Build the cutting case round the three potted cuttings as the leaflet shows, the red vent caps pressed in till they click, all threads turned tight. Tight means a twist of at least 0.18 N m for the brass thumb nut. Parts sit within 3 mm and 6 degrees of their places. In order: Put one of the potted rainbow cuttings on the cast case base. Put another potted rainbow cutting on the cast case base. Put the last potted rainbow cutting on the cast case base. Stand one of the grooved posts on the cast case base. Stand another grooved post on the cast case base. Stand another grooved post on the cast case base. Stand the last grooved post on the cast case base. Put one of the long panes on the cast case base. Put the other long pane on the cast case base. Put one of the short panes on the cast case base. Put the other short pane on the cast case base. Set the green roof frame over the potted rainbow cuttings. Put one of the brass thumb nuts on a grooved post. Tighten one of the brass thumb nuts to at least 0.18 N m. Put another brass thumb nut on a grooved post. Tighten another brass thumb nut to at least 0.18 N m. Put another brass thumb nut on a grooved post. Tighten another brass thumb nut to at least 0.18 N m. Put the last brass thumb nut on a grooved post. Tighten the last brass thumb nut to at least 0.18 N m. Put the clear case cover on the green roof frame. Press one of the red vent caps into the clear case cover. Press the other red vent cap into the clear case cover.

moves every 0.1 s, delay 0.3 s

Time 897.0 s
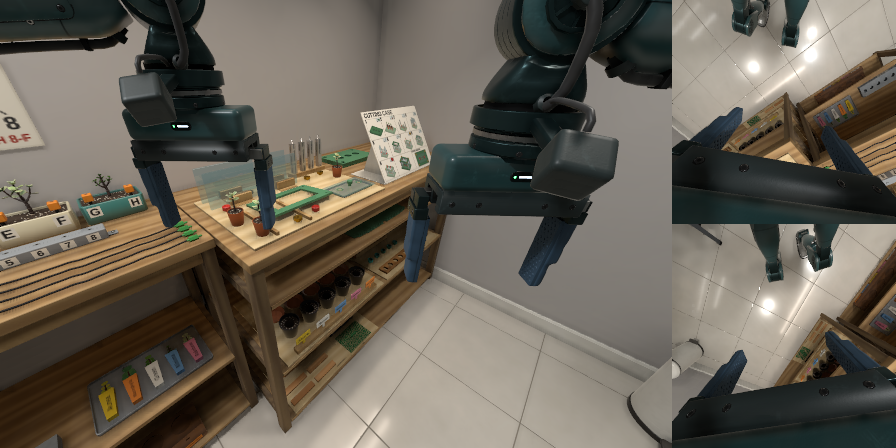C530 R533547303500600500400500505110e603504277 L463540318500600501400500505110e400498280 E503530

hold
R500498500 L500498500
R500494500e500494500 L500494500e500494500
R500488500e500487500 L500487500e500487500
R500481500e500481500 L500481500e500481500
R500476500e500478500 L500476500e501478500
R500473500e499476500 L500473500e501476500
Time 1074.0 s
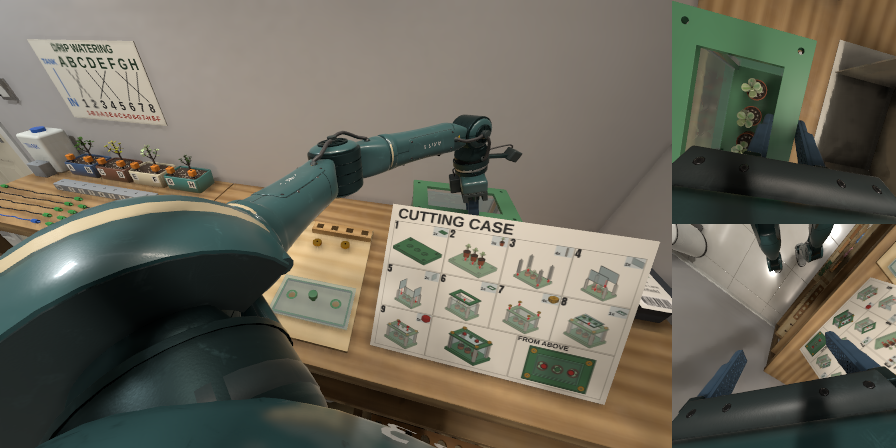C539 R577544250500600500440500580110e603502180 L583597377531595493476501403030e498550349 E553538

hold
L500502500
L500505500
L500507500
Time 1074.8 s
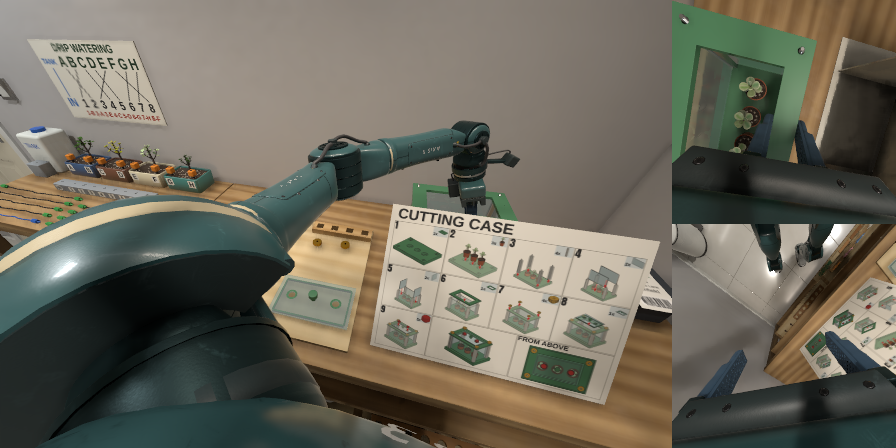C539 R577544250500600500440500580110e603502180 L583599377531595493476501403031e498551349 E553538

L500501501500500500517
hold
hold
hold
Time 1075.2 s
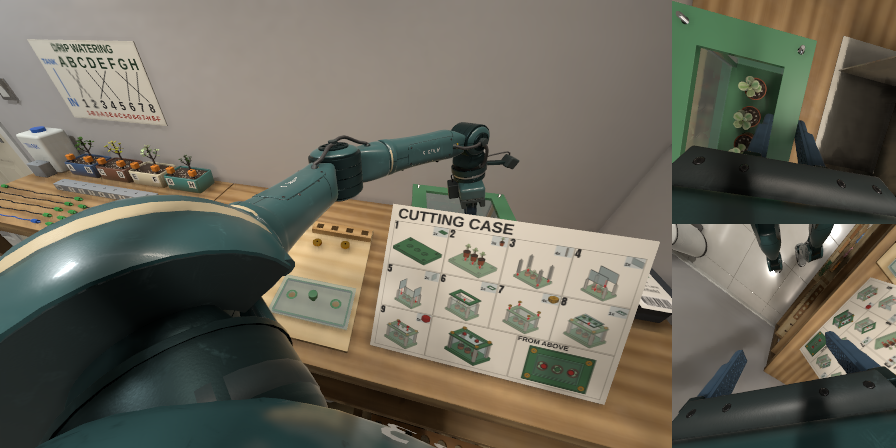C539 R577544250500600500440500580110e603502180 L583600377531595493476501403035e499552348 E553538

hold
hold
L500490500
L498479500
L489467502
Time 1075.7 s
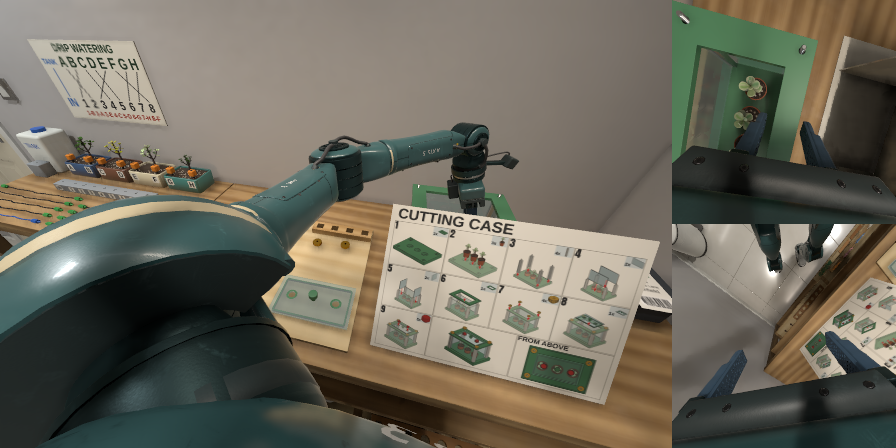C539 R577544250500600500440500580110e603502180 L583600378531595493476501403048e499552349 E553538

L477464506500499501495
L462475510
L451491511501499502500
L445503508501498503500
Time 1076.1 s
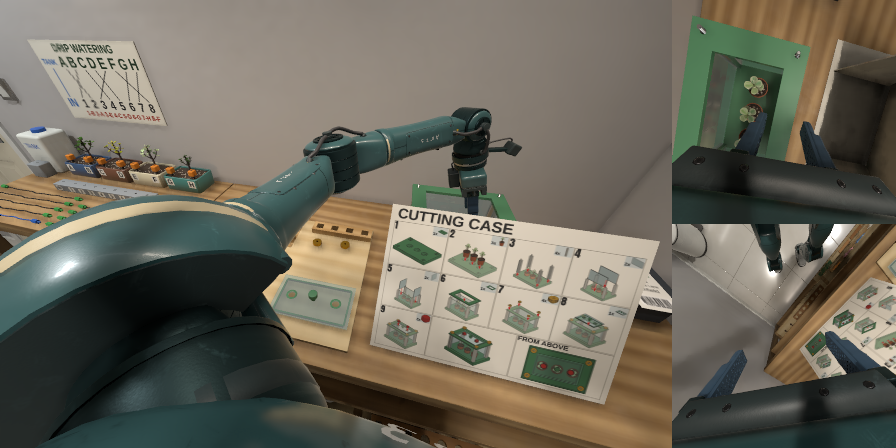C539 R577544250500600500440500580110e603502180 L578588379531595494476501403043e494547351 E553538

L444507502500498503500
L444510496499498503500
L445509493500499503500
L445509491500499503500
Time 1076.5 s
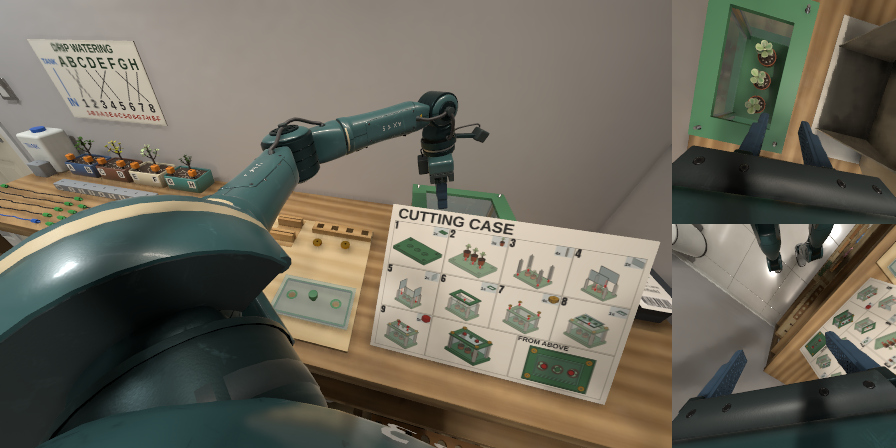C539 R577544250500600500440500580110e603502180 L557587381528596496478502402043e474547355 E553538

L445509490500498503500
L444509489500498503500
L445509489500498503500
L445509488500498503500
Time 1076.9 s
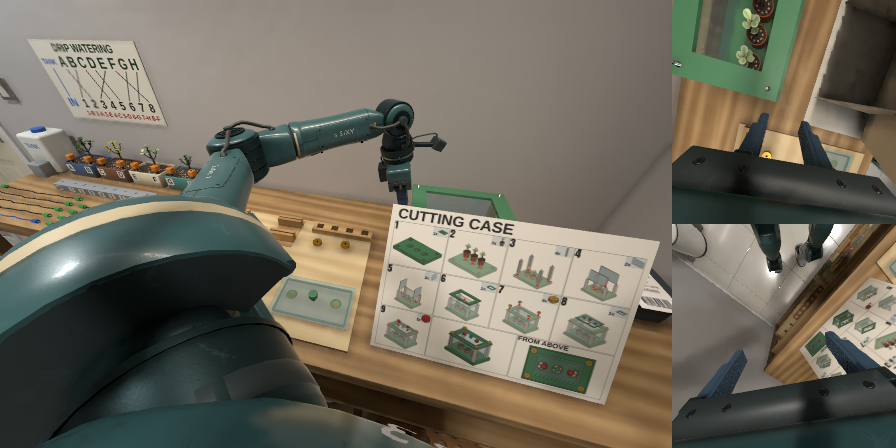C539 R577544250500600500440500580110e603502180 L534591378525597497481502402043e451547353 E553538

L445510488499499504500
L445509487500499504500
L446509487500498503500
L446509486500498503500
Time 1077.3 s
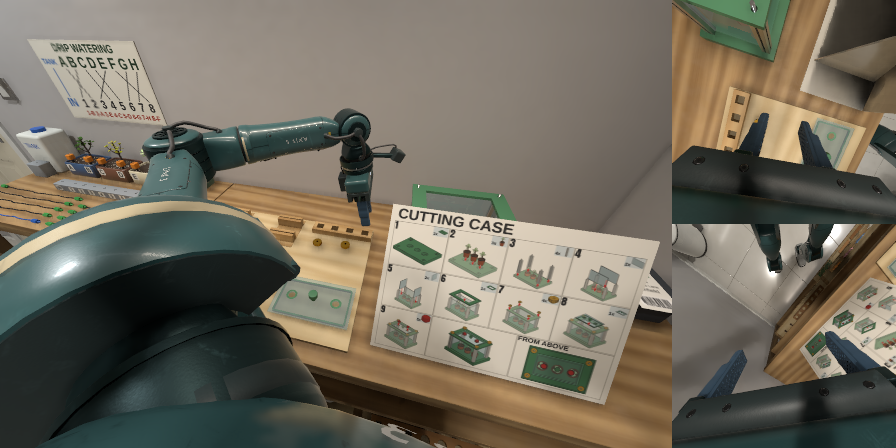C539 R578544250500600500440500580110e603502180 L511595373520598498483502401043e431545346 E553538

L446508487500498503500
L446508486500498503500e466486465
L445509486500499503500e469489463
L446509486500499503500
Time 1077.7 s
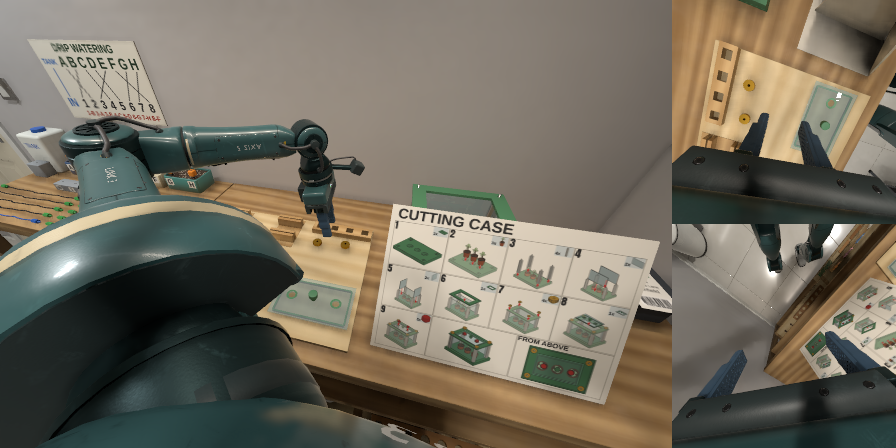C539 R578544250500600500440500580110e603502180 L489599368516599500486502401043e414538333 E553538

L446509486500498503500
L446510485500498503500
L445510485500498503500e482488459
L446510486500498503500e485492461
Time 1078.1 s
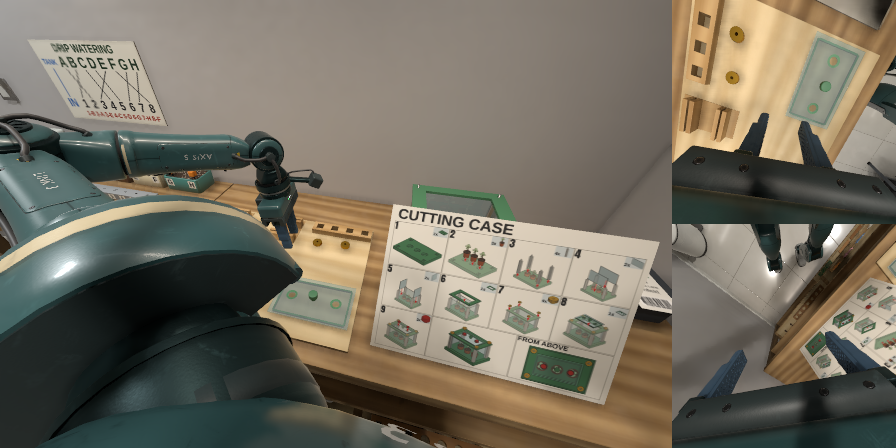C539 R577544250500600500440500580110e603502180 L467603362513599500488502401043e402533317 E553538

L446511487500498503500e488493463
L446512486500498504500e491492465
L446513485e493495466
L447514485500499503500e495495469
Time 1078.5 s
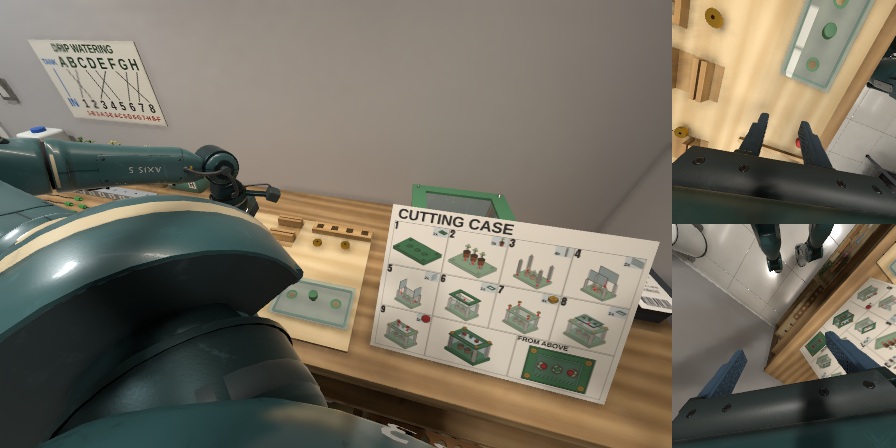C539 R577544250500600500440500580110e603502180 L444608356509600501491502400043e395529300 E553538

L447516486500498503500e497498475
L449520487500498504500e497501479
L454522488500498503500e499498487
L467522491500499502500e502493501
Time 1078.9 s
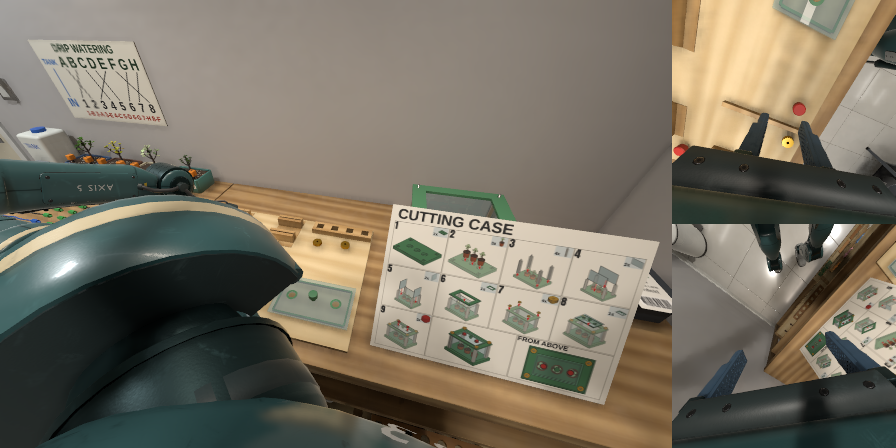C539 R578544250500600500440500580110e603502180 L422614350505600501493501400043e392527287 E553538

L480520495e503491509
L492512498500500501500e502494508
hold
L500500500
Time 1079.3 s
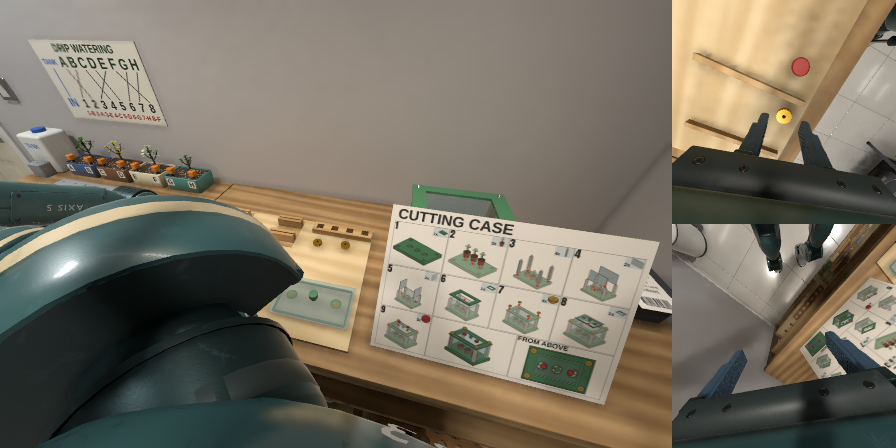C539 R577544250500600500440500580110e603502180 L408623346502600501495501400043e393525286 E553538

hold
L500501500
L500507501e502497508
L500513501500499500500e504495516
L500517501
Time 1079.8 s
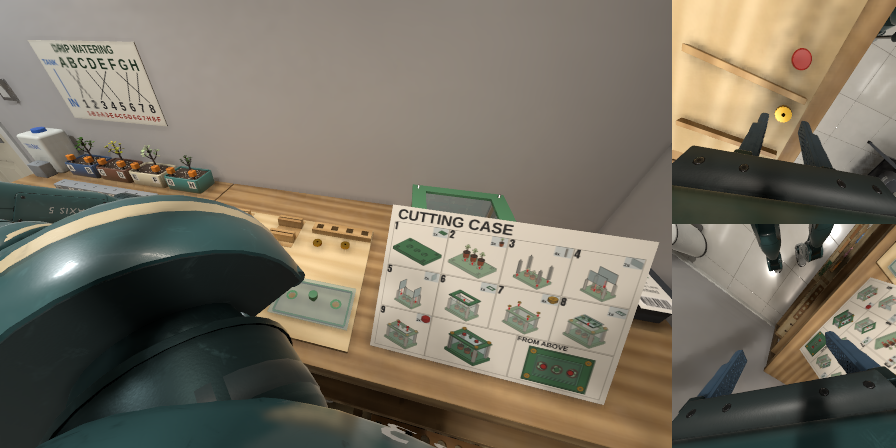C539 R577544250500600500440500580110e603502180 L407624346501600501495501400043e393525286 E553538

L500518501
L500516500
L500512499
L500506500
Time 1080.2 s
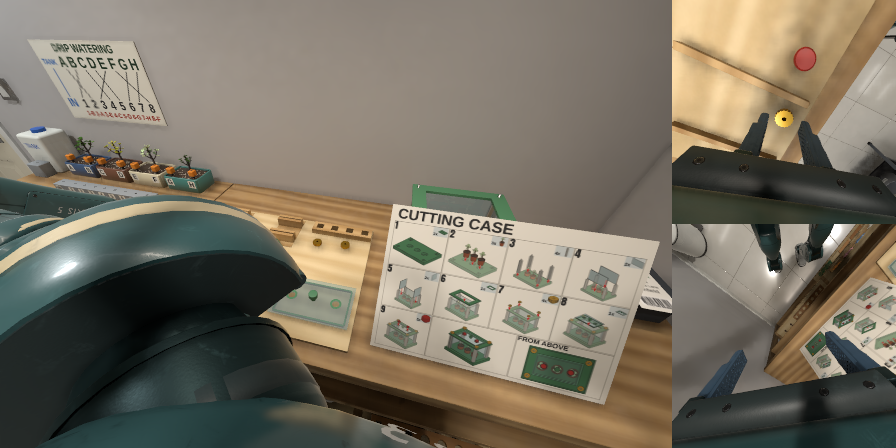C539 R577544250500600500440500580110e603502180 L407629346501600501496501400043e394524292 E553538

hold
hold
L500500500500500500460
L500500500500500500460
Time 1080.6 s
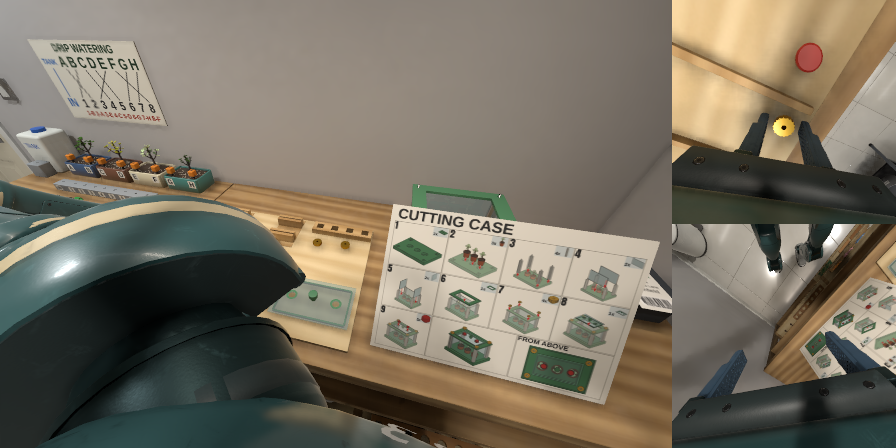C539 R577544250500600500440500580110e603502180 L407634346502600501496501400043e394526294 E553538

L500500500500500500460
hold
hold
hold
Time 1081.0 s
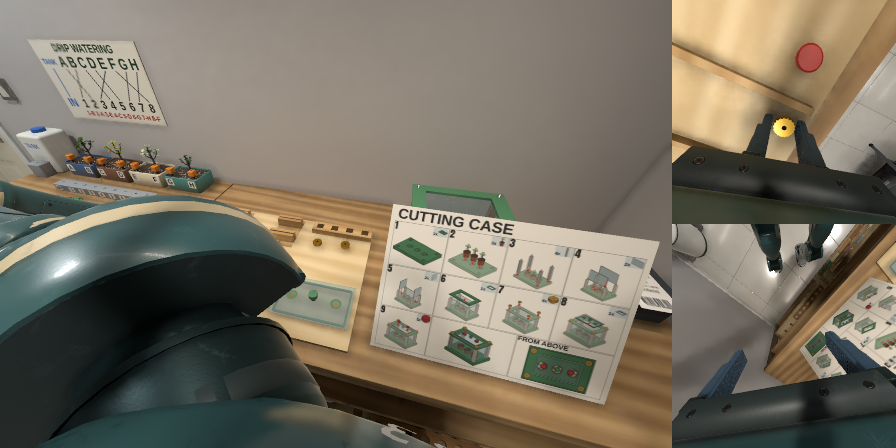C539 R577544250500600500440500580110e603502180 L407634346502600501496501400027e394526294 E553538

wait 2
L503491501500499500500
L508481504500497500500
L521474510500492500500
L536473516499486500500e505491511
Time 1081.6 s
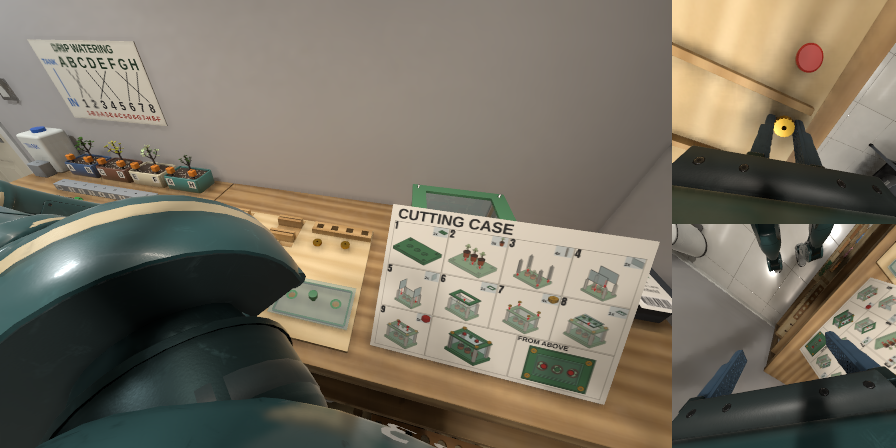C539 R577544250500600500440500580110e603502180 L408633346502600501496501400026e394525293 E553538

L546475521499482500500e506495519
L549478522500481500500e507498523
L550480523500481499500e508501527
L550481523500480499500e509505529
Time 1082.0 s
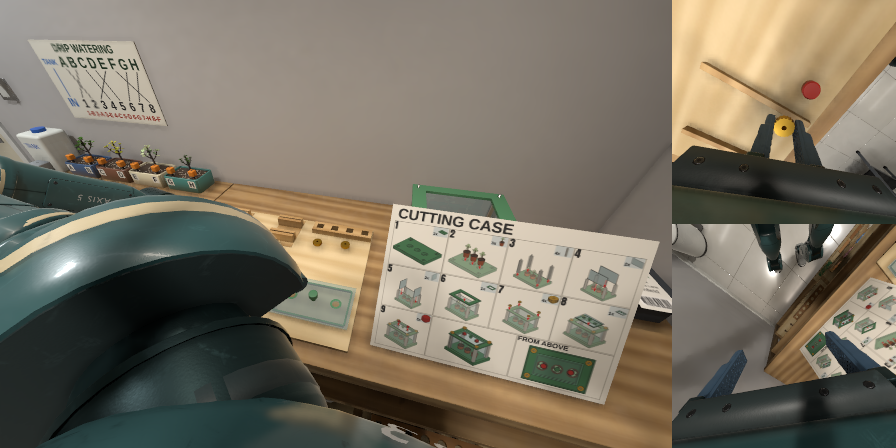C539 R577544250500600500440500580110e603502180 L421622352501600500514500401026e396521297 E553538

L551481523500480500500e511508532
L551482522500480500500e513511533
L552482522500480500500e515512534
L552483521500480500500e517516535
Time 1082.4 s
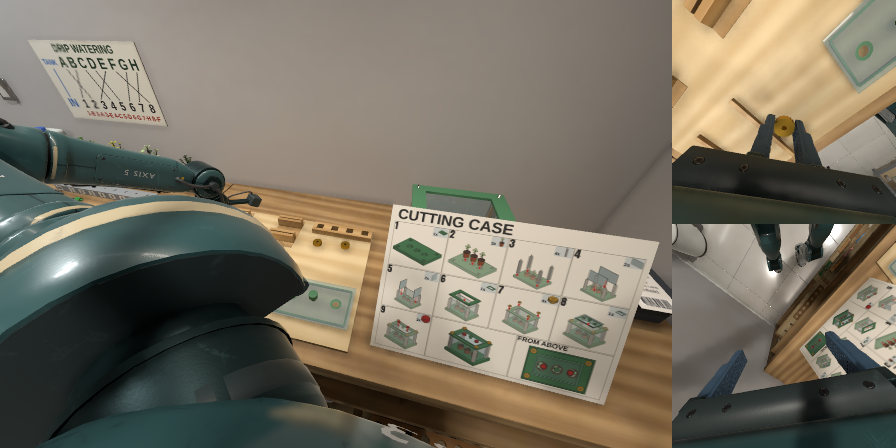C539 R577544250500600500440500580110e603502180 L441613361501600500540500409026e400523309 E553538

L552483519500480500500e519520535
L553482518500479499500
L553482517501479500500
L554483515500480500500
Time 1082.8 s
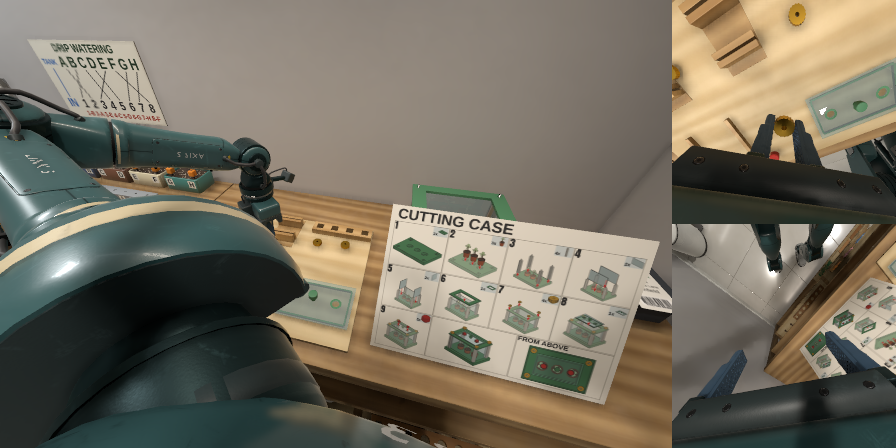C539 R577544250500600500440500580110e603502180 L462606370501600500564500424026e407530324 E553538

L554483513500480500500
L554482513500480500500
L555482511500480500500
L555483509500480500500
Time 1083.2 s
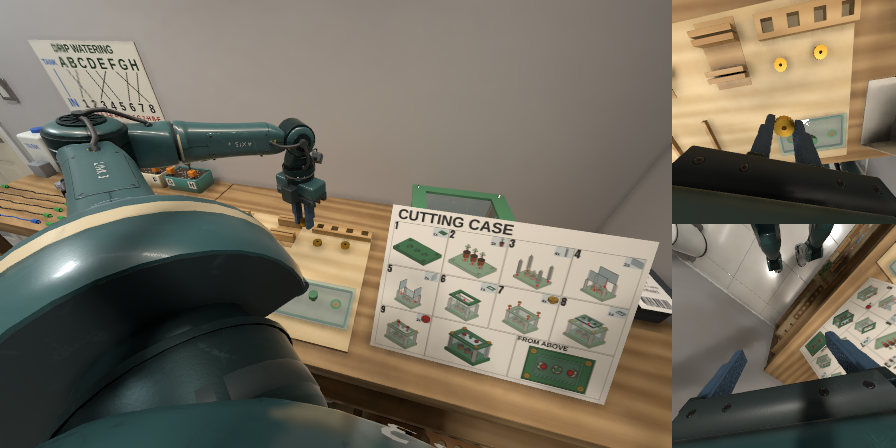C539 R577544250500600500440500580110e603502180 L484598376501600500584500445026e419540338 E553538

L555483508501480500500
L555482507501480500500
L555483506500480500500
L556483506500480500500
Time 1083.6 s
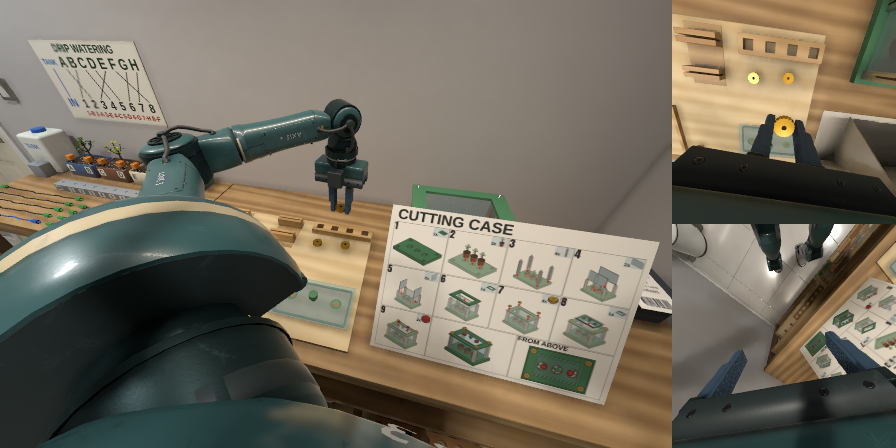C539 R577544250500600500440500580110e603502180 L507591381501600500596499472026e440549350 E553538

L556485506501480500500e558498507
L556486505501480500500e558492503
L555490505501480499500e554487499
L552495505501482499500e551487495
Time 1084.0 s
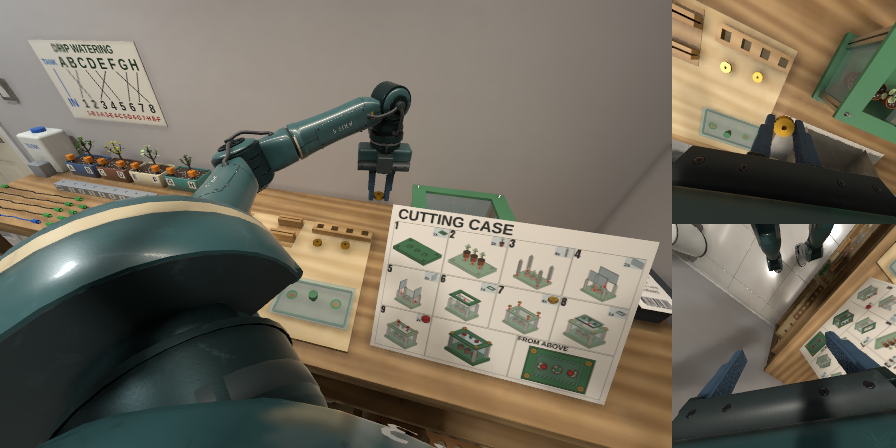C539 R577544250500600500440500580110e603502180 L530583383500600500600500500026e464551355 E553538

L536505505501487500500e536494494
L519513503501493500500e518502496
L506511502
L501505501
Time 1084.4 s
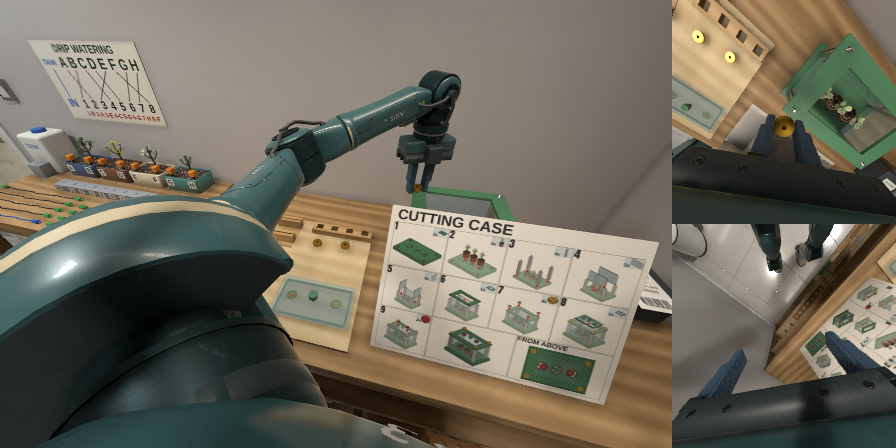C539 R577544250500600500440500580110e603502180 L550581385500600500597499525026e485547353 E553538

hold
hold
L499506500
L499512500
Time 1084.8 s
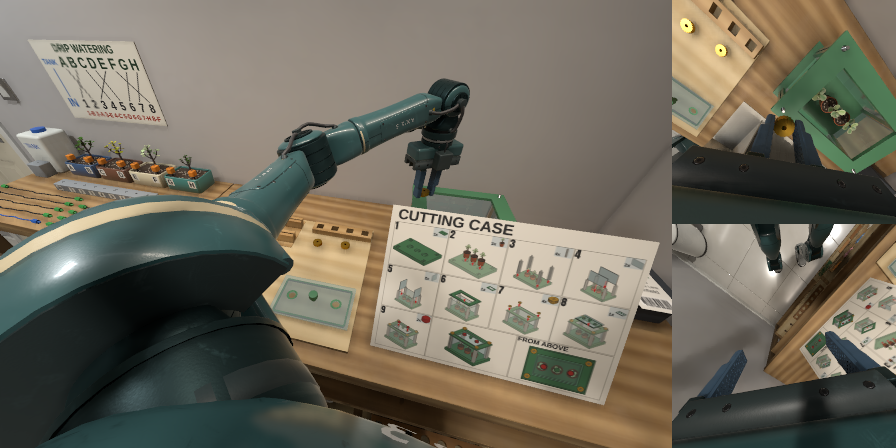C539 R577544250500600500440500580110e603502180 L552584385501600501596499527026e486548353 E553538

L499516500499500500500
L500516500
L499516500
L500513500
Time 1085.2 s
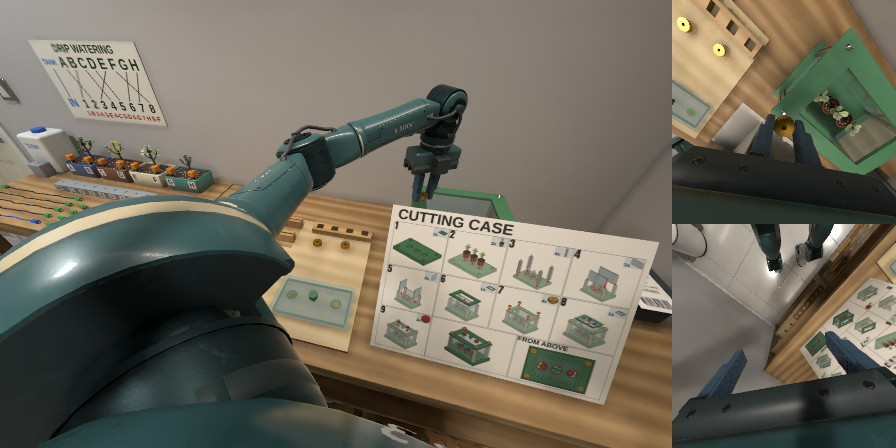C539 R577544250500600500440500580110e603502180 L552588385501600501596499527026e486550353 E553538

L500509500
L500506500
L500505500
L500505500
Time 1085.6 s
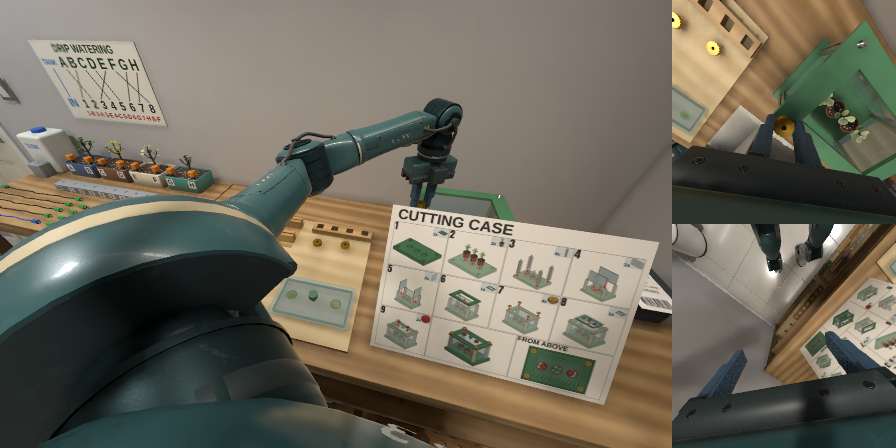C539 R578544250500600500440500580110e603502180 L552594385501600500596499527026e485552353 E553538

hold
hold
L500501500500522500500
L500501500500544500500
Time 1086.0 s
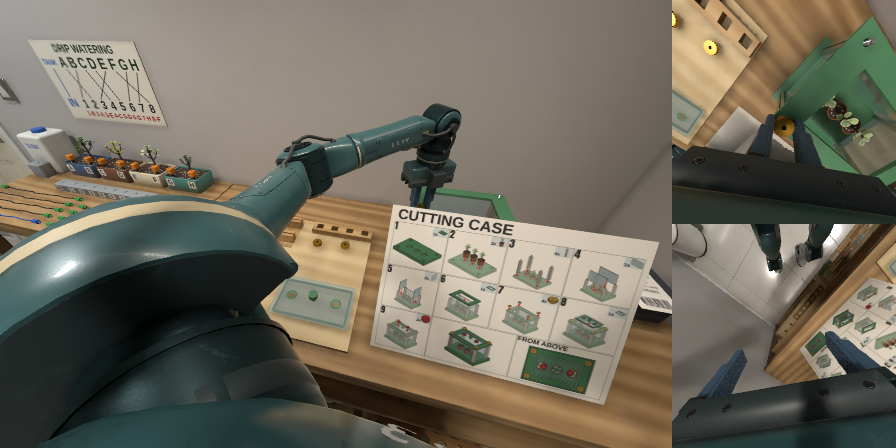C539 R577544250500600500440500580110e603502180 L552595385501600500596499527026e485553353 E553538

L500501500500555500500
L500501500500555500500
L500501500500555500500
L500501501500556500500
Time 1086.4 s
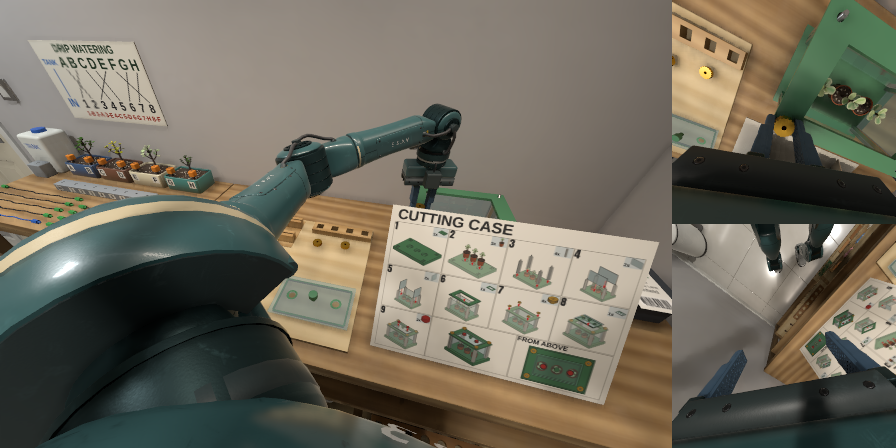C539 R577544250500600500440500580110e603502180 L552595385501600500598499478026e485552353 E553538

L500501501500556500500
L500501500500556500500
L500501500500556500500
L500501500500556500500
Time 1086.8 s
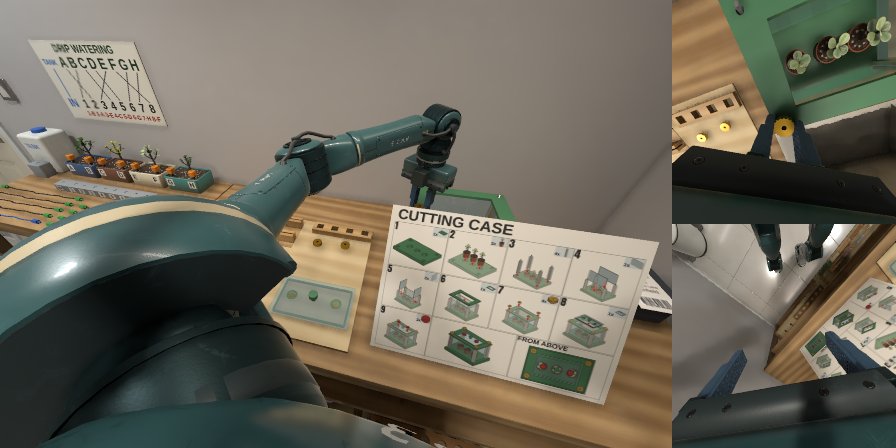C539 R577544250500600500440500580110e603502180 L552595386501600500553500415026e484551353 E553538

L500501501500555500500
L500501500500555500500
L500501500500556500500
L500501500500556500500
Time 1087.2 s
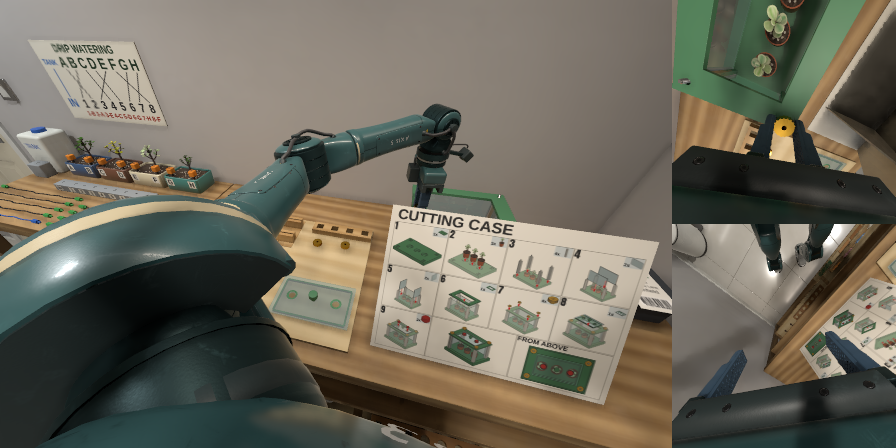C539 R577544250500600500440500580110e603502180 L552595385501600500476500403026e484551353 E553538

L500501500500556500500
L500501500500556500500
L500501500500556500500
L500501500500555500500
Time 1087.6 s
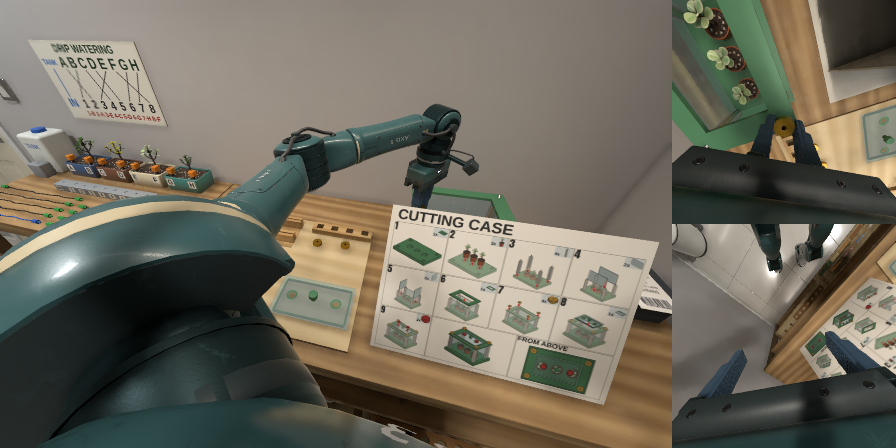C539 R577544250500600500440500580110e603502180 L552595385501600500414501449026e484550353 E553538

L500501500500555500500
L500501500500556500500
L500501500500556500500
L500501500500552500500
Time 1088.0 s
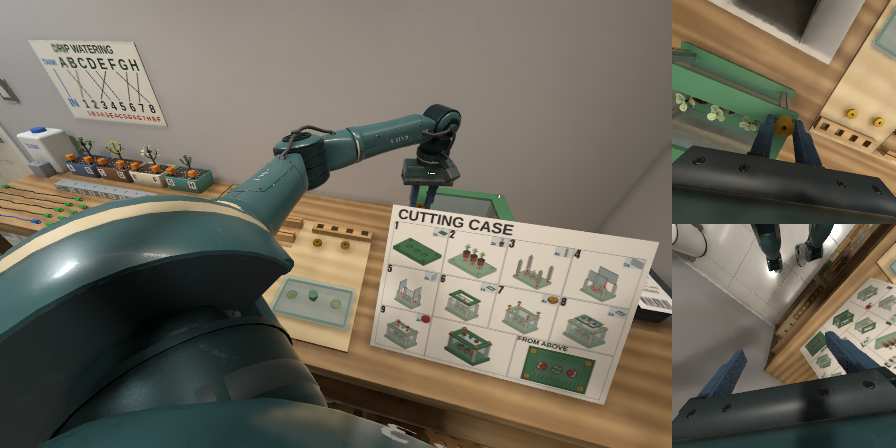C539 R577544250500600500440500580110e603502180 L552596385501600500403501525026e484549354 E553538

L500501500500534500500
hold
hold
hold
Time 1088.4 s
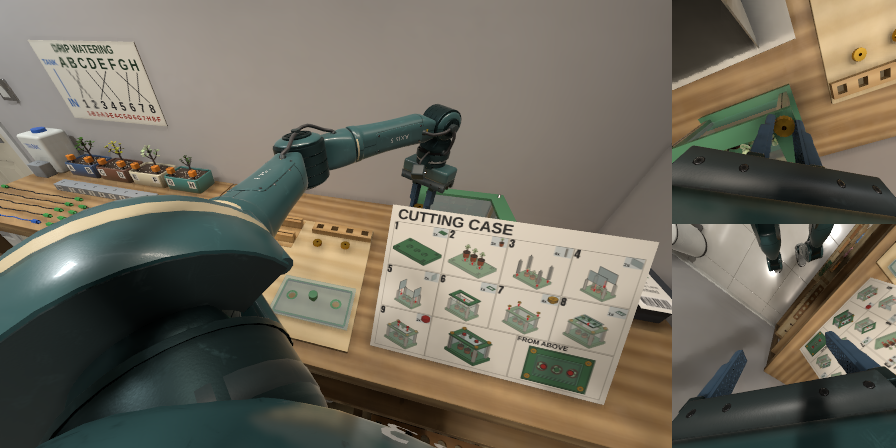C539 R577544250500600500440500580110e603502180 L552596385501600500441500581026e484549354 E553538

L500501500500500500510
hold
hold
hold
L500500500500487500500
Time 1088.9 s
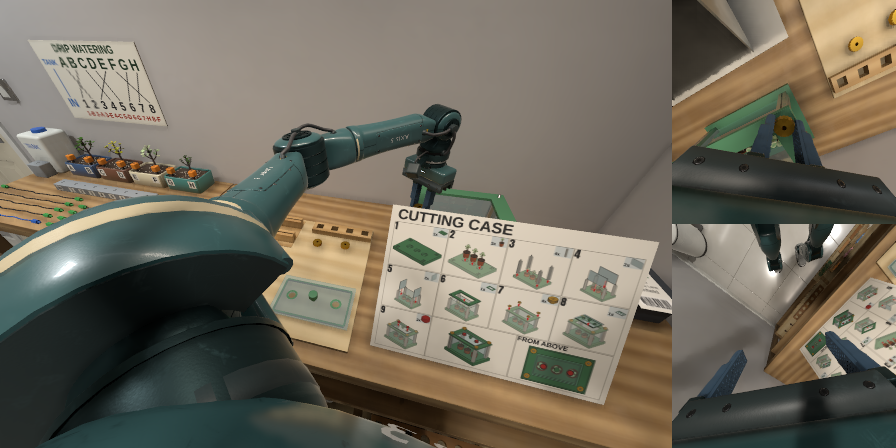C539 R577544250500600500440500580110e603502180 L552596385501600500443500582032e484549354 E553538

L500500501500466500500
L500500500500450500500
L500500500500444500500
L500500500500443500500
